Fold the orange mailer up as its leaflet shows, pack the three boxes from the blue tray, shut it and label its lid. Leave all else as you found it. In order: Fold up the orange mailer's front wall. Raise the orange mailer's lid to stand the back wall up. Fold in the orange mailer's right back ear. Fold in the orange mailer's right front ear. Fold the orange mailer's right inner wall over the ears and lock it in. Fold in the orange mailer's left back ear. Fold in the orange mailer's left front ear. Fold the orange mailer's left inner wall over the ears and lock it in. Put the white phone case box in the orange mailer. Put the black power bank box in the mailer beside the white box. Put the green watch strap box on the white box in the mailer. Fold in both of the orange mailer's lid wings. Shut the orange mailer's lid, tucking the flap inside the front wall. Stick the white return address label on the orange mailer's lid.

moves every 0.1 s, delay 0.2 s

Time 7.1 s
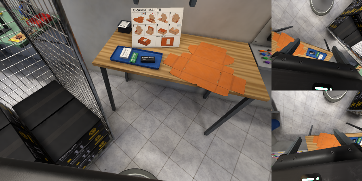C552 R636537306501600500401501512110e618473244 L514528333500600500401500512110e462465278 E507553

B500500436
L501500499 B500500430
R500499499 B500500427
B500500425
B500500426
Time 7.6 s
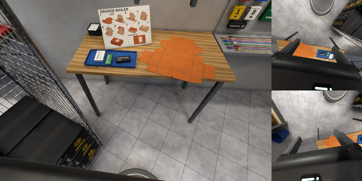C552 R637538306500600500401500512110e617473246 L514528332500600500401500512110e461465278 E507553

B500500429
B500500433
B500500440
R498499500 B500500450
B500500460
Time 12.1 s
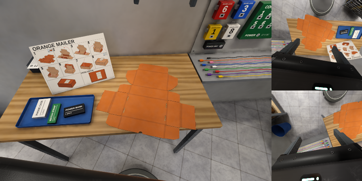C552 R636538306500600500401501512110e617473246 L514528333500600500401500512110e461465278 E507553

L500508503500491500500
L500511505499489499500
L501514506499487499500
L500516507499484499500
L500518507500482500500e500504510
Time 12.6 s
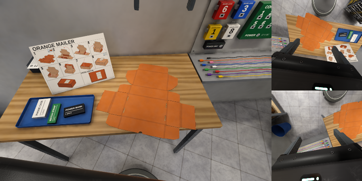C552 R636538306500600500401500512110e617473246 L514532335501600499400501497110e461467282 E507553

L500521507499480500500e500505511
L501523507499477500500
L500525508500475500500
L499527508499473500500
L499530508499471500500e498510518
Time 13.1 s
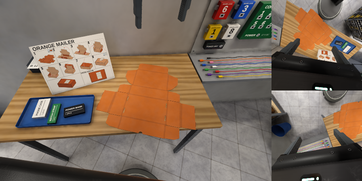C552 R636538306500600500401500512110e617473246 L514543338501600498408500460110e461470289 E507553

L499531507499470500500e499510517
L498534506499468500500e498512519
L498535505500466501500
L497535504500465501500
L496536504499464501500e497517521
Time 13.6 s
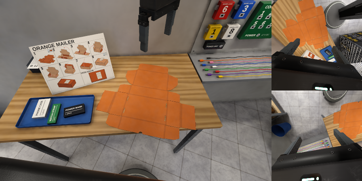C552 R636538306500600500401500512110e617474246 L514560342502600497444499417110e460477300 E507553

L495538503499464501500e498518521
L495538501500463502500e499518521
L495539499500462502500e498520521
L494539498500461502500e498522521
L494539496500460502500e497523521
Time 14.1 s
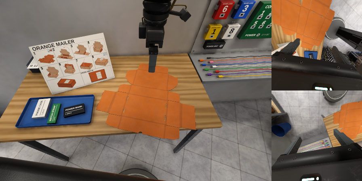C552 R636538306500600500401501512110e617474246 L512581343501600497508497400110e459487311 E507553

L493537496501460502500e497523520
L492537495501461502500e497524519
L493536493501462502500e497524518
L493536491502462502500e497526518
L492535491502462501500e497526516
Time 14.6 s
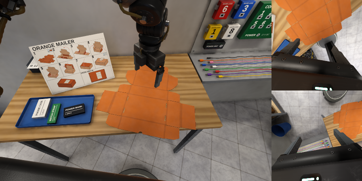C552 R636537306500600500401500512110e617473246 L508601341499600498572499431110e457500322 E507553

L492533490502462501500e496526515
L492531490502464501500
L493530489502465501500
L493528488502466500500
L493526487502467499500
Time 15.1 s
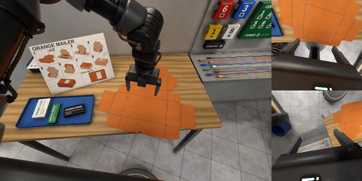C552 R636537306500600500401500512110e617473246 L504619336497600500600503493110e456514330 E507553

L493525488503468499500
L494523488502469499500
L495521488502470499500e497526508
L496519488502472499500e497525507
L496518488502474499500e497523506
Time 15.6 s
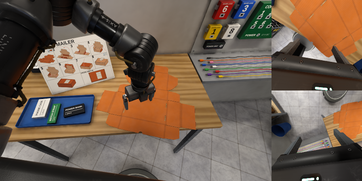C552 R636537306500600500401500512110e617473246 L501633330498600503586501550110e454527335 E507553

L496516489502476498500
L496514490501478498500
L496513491501479498500
L497512491501481498500e497518503
L498510491501483498500e496517503
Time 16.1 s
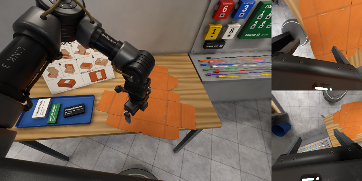C552 R636537306500600500401500512110e617473246 L499641324499600505555496583110e452538337 E507553

L498508492501485498500e497513502
L499507494500488499500e499511501
L499506495500490499500
L499505496500492499500
L499503497501494499500
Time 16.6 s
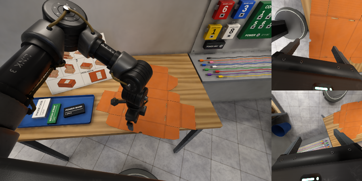C552 R636537306500600500401500512110e617473246 L498646320501600506530494595110e451545338 E507553

L499502498501496499500
L500501498500498500500
L500500499
hold
hold
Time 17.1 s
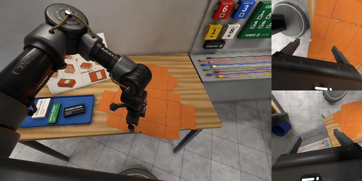C552 R636537306500600500401501512110e617473246 L498648319501600507521493597110e451546338 E507553

hold
R501501499501499502500
R503502496504496504500
R506504494507493508500
R508507491510490511500e524514472
R508510491513486514500e528520465
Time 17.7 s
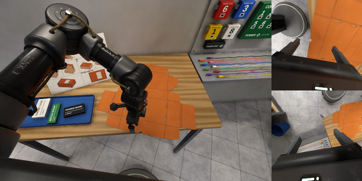C552 R637538305496600504400496508110e621476241 L498648319501600507521493597110e452546338 E507553

R505512493517483516500e534529461
R500514495521480518500e538539460
R494514499524477518500e537546462
R488513503527475517500e535552468
R482511506529474516500e533558475
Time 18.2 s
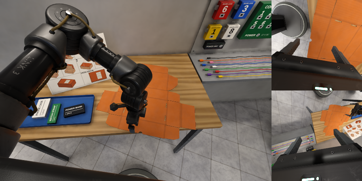C552 R639544302464589526408471473110e639493222 L498648319501600507522493597110e451546338 E507553

R477508509529475515500e529560484
R472504512530476514500e525559493
R470500512529477512500
R471496510527480510500
R474495508523483509500
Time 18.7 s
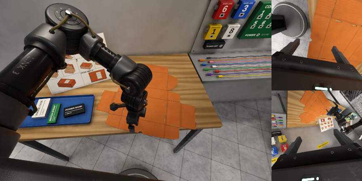C552 R628549307426555540442479421110e653523215 L498648319501600507522493597110e451546338 E507553

R478494507519487507500e507531509
R485495504513491504500e504518506
R492497501507496502500e501510503
R497499500502499501500e500505502
hold
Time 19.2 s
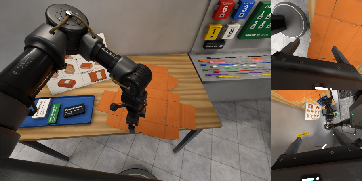C552 R617546310411532534466504406110e657538219 L498648319501600507522493597110e451546338 E507553

R500500500
hold
hold
R500502502
R500506504501500501500
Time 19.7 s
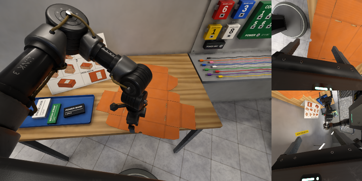C552 R616546310411531534466504406110e657538219 L498648319501600507522493597110e451546338 E507553

R501512508501501502500
R501518513501501502500
R500524517502502503500e503523513
R497531522502502503500e502529518
R492537527502501503500e502533525
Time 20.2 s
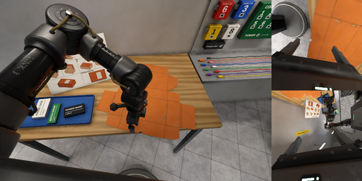C552 R617554315411528536464504407110e658544222 L498648319501600507522493597110e451546338 E507553

R488544530501501503500
R482547533501500502500
R473551535501499500500
R463554536501497498500e490535542
R454556535501495497500e486532545
